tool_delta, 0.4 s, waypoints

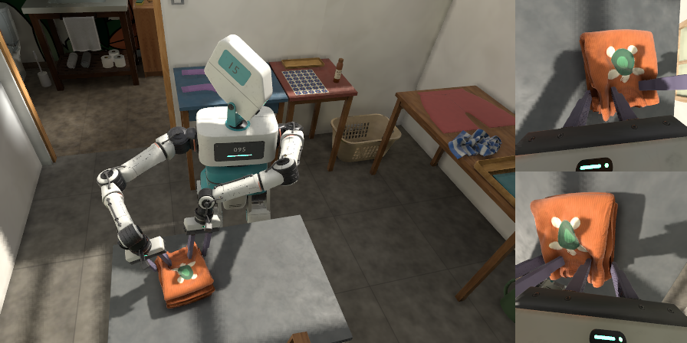R -297 1184 719, 22 96 19, -93 27 -25, 48. L -171 1184 774, -16 95 -28, -89 -26 -38, 48. Base. Camera 2069, 4 68 73, 100 -6 0

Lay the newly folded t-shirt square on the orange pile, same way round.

R500508499493499501508 L500491498507501500508 B500500500
